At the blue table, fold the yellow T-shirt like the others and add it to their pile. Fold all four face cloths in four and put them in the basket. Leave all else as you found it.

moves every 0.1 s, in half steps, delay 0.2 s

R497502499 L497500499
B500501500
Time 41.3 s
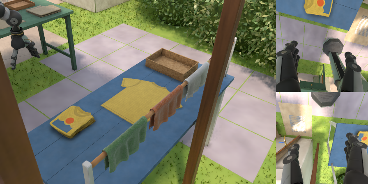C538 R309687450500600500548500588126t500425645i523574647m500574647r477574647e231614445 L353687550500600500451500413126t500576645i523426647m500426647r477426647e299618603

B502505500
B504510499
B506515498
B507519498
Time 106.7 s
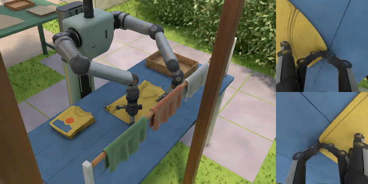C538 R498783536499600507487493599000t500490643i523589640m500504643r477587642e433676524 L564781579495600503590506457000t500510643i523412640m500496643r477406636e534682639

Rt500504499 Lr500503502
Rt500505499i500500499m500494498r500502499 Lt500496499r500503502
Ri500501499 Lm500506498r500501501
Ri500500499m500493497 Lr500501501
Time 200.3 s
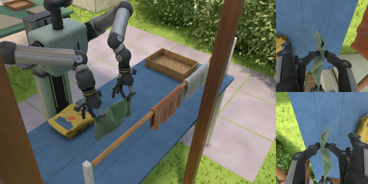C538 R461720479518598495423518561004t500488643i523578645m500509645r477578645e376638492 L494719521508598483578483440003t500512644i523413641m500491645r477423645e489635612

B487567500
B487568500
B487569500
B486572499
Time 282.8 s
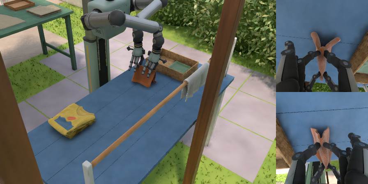C538 R532752637489599502440495420006t500487644i523578645m500510645r477578645e473652621 L509750652507599489561505579005t500512644i523416643m500490645r477422645e545656716

R503464508 L504464509e492458517
R503468508 L503468508e494466516
R503476508e501478516 L503476508e499480513
R503482508e502476518 L502482506e501488509
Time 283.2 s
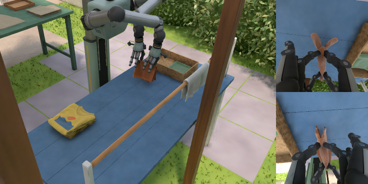C538 R533743638489599502440495420006t500487644i523578645m500510645r477578645e472648623 L510742653507599489561505579005t500512644i523416643m500490645r477422645e544648719

R501488504e500480514 L502488503
R499494503e500488510 L499494503
R498498501e502494506 L499498503
hold
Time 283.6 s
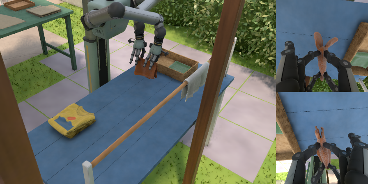C538 R534740639489599502440495420006t500487644i523578645m500510645r477578645e472643626 L511739654507599489561505579005t500512644i523416643m500490645r477422645e544646721

hold
hold
hold
B500503500
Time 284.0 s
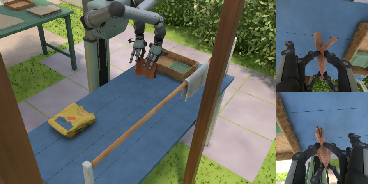C538 R534740639488599502440495420006t500487644i523578645m500510645r477578645e472643627 L511739654507599489561505579005t500512644i523415643m500490645r477422645e544646721

B500515500
B500531500
B500543500
B500548500
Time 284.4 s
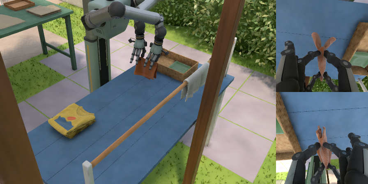C538 R537740643489599503440496420006t500487644i523578645m500510645r477578645e475643631 L514739658507599489561504579005t500512644i523415643m500490645r477422645e548646726

L501500504498500501500 B500543500
B500531500
B500514500
hold
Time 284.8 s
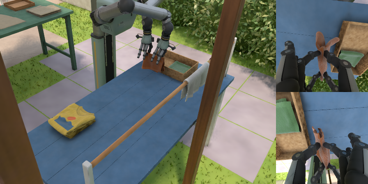C538 R549740660488599502440494420006t500487644i523578645m500510645r477578645e487643646 L526739674506599488561506579005t500512644i523415643m500490645r477422645e559646741

hold
hold
hold
hold
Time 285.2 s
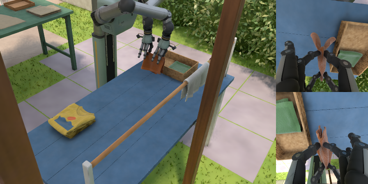C538 R548740658489599502440495420006t500487644i523578645m500510645r477578645e487643646 L525739673507599489561505579005t500512644i523415643m500490645r477422645e559646741

R499500503
hold
hold
L499500503
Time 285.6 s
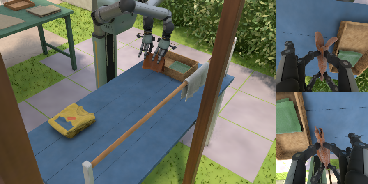C538 R549740659489599502440495420006t500487644i523578645m500510645r477578645e487643647 L526739674507599489561505579005t500512644i523415643m500490645r477422645e559646741

R498498501500502500500 L499498503500502500500
R498494501499504498500 L499494503499504498500
R497490499499506498500 L501490504499506498500
R499486498499508498500 L503486505499508498500
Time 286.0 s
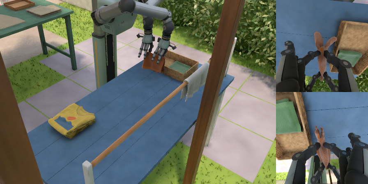C538 R549739659489599502439495421006t500487644i523578645m500510645r477578645e486643647 L526738674507599488562505578005t500512644i523415643m500490645r477422645e559645741

R502484499498510497500 L506484505498510497500
R504482499498512497500 L512482506498512497500
R506480498498512497500 L516480509498512497500
R511478498497514495500 L521480510497514495500
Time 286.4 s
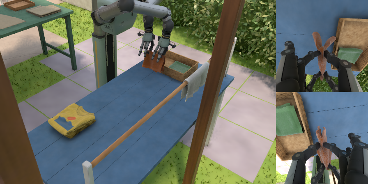C538 R549736658491600502433495426006t500487644i523578645m500510645r477578645e485641646 L527735675508599486568505574005t500512644i523415643m500490645r477422645e560643744

R515478497497518495500 L527480511497518495500
R520478498497520495500 L532478512498520494500
R523480499498520494500m500485493 L538480513498520494500
R528482498497522492500 L543482514497522492500
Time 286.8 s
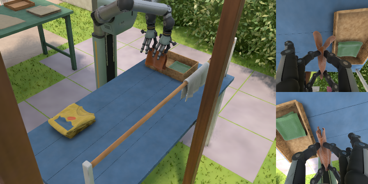C538 R553731657495600501424496435006t500487644i523578645m500510645r477578645e485640647 L533730677509598483577503564005t500512644i523415643m500490645r477422645e563639750

R532482497497524492500e509492516 L550482512497524492500
R534484501497524492500e511486524 L552484513497524492500
R536484499496524491500e514492520 L557486512497524492500
R539486500496524491500e516502516 L560488512499524491500
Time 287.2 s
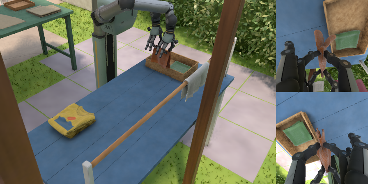C538 R560727656500600499414500449005t500487644i523578645m500510645r477578645e487638650 L544726679512597479587500550004t500512644i523415643m500490645r477422645e567637758

R539490497499524491500e519506514 L558488511499522491500
R539492500499522491500 L560490510499522491500
R537492501499522491500 L560494510499524491500
R539494500499524488500 L560496510499524491500e512496531
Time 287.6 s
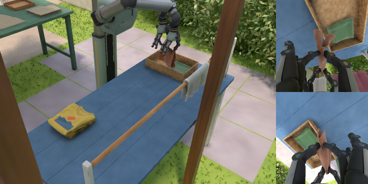C538 R569724656506600497406504465005t500487644i523578645m500510645r477578645e490639654 L558723681514596476594495534004t500512644i523415643m500490645r477422645e570636766

R539496500499524488500 L561496507499522491500e508496529
R539498500500522490500 L561496507499522488500
R539498500500522490500 L561500507499524488500
R539500500500524490500 L562500506500524490500
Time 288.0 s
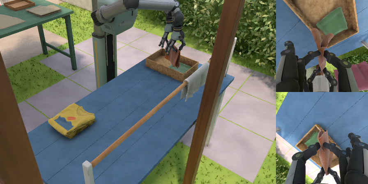C538 R578723655512599495402511482005t500487644i523578645m500510645r477578645e494642656 L571722682516595473598488517004t500512644i523415643m500490645r477422645e573636772

R539502500500524490500 L563502503500522490500
R539502500499522488500 L563504503500522490500
R537504501499522488500 L560504502500522490500
R537506501502522489500 L559506501502522489500
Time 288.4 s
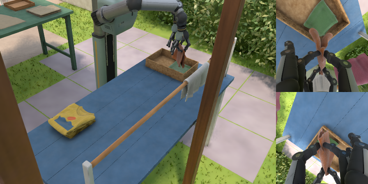C538 R587723655519598492402519499004t500487644i523578645m500509645r477578645e499645659 L585722683518594470598481500004t500512644i523415643m500490645r477422645e575637776

R539506500502522489500 L560508500501522487500e504504502
R537508501501522487500 L559510498501524487500
R536510499501522487500 L559508498502522489500
R536512499504522488500 L558512496502522489500
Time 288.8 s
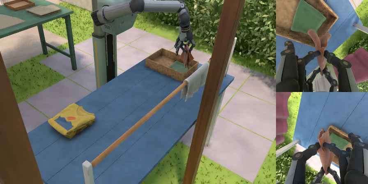C538 R596725655525596490405526516004t500487644i523578645m500509645r477578645e503649661 L599724682520593468595473483004t500512644i523415643m500490645r477422645e576638777

R536516499504522488500 L559514494501522487500
R532516497501522487500 L556516493503522486500e516528491
R530516498501520487500 L550518492504522488500e515530487
R526518499504520488500 L546518490502520489500e513530487
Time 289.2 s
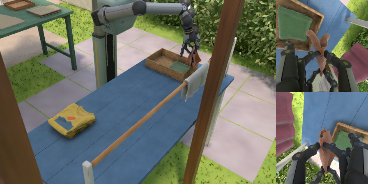C538 R604728654532594487412534532004t500487644i523578645m500509644r477578645e507654664 L612726680523591466588466467004t500512644i523415643m500490645r477422645e579642776

R522520497504520488500 L542518491502520489500e511530488
R519518496504518488500 L536518490504518488500e509526484
R515518497503516491500 L532518490502516489500
R512516497503514491500 L526518489503514491500
